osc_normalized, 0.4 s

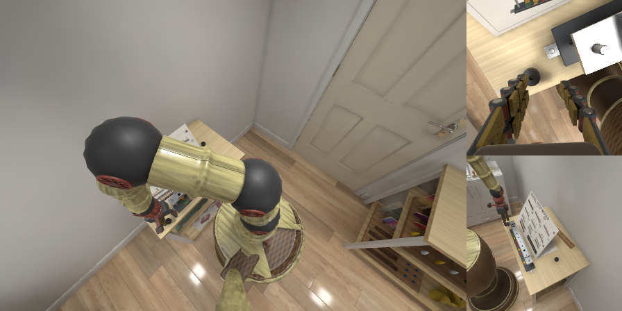R 362 240 869, -1 -2 -100, -35 -94 2, 49. Base. Camera 20 146 1755, 34 -38 -86, -75 -67 0

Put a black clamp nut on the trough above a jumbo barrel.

[0.059, 0.088, -0.093, -0.003, -0.001, -0.184, 0.27, 0.000, 0.000, 0.000]
